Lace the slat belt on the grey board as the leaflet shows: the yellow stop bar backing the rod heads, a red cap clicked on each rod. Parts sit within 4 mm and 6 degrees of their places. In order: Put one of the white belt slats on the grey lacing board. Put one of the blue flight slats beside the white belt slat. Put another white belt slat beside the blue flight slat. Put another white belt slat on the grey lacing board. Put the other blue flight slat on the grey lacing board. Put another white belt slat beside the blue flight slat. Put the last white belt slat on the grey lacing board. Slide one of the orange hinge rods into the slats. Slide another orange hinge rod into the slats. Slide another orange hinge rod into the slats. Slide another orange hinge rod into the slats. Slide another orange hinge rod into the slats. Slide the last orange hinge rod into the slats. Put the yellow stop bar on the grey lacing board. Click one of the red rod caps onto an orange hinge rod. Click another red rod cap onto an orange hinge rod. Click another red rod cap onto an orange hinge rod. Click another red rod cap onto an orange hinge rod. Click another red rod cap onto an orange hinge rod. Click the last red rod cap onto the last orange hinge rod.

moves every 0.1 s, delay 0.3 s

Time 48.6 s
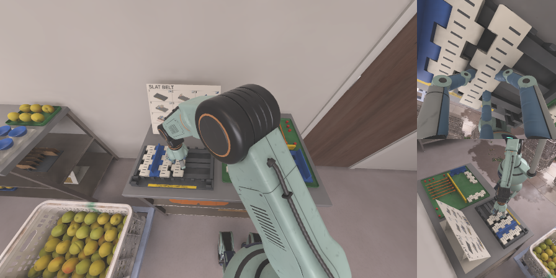C552 R463658338498600500600502495037t500470647i521512645m479512645e510539292 E502553

R502507500500500501500
R502508500
R501507500
hold
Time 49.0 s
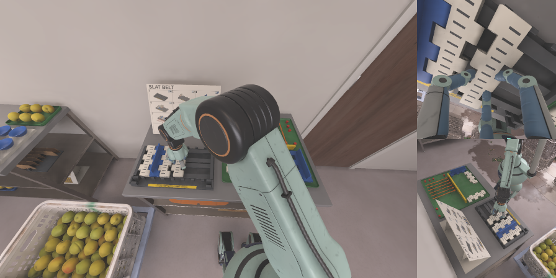C552 R464660338497600500600503495037t500470647i521512645m479512645e510539292 E502553

hold
R500500499
hold
R500500500
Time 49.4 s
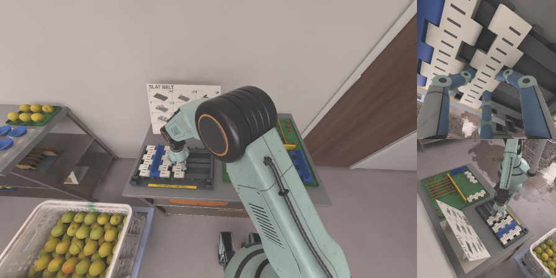C552 R464662338497600500600503495037t500470647i521512645m479512645e509540293 E502553

hold
Rt500511496i496494498m504494498
Rt500501500i499500500m501500500
Rt500498500i502501500m498501500
Rt500496500i504502500m496502500
Rt500493499i508504500m491504500
Ri510505501m490505501
Rt500498500i507503501m493503501
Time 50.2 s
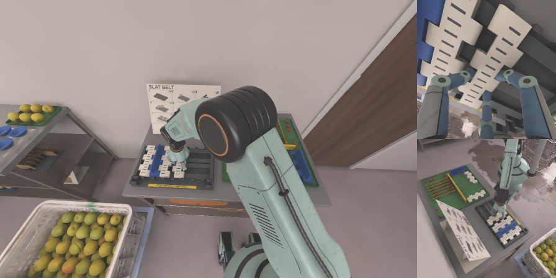C552 R464662338497600500600503495043t500466647i524514645m477514646e509540293 E502553

Rt500501500
R500500500500500502500
R500499500500500506500t500501500
R501498500501500510500
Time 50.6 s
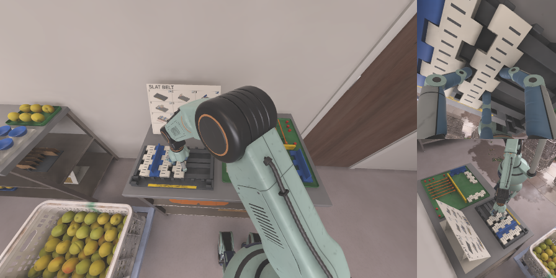C552 R464662338497600500600503495057t500462647i531518646m469518647e509540293 E502553

R502497500501500514500
R503497500501499516500
R502498500501499514500
R499499501501500509500
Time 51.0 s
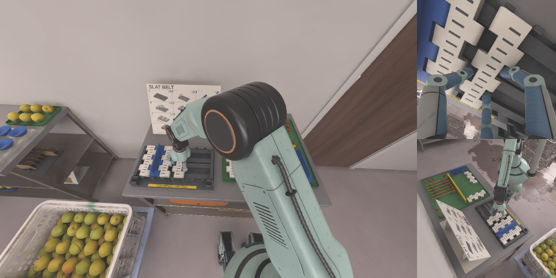C552 R464661338483599500598517495057t500463647i532518646m469518647e514537293 E502553

R494499501500500504500
R491500500
R491500500500500501500
R491500500
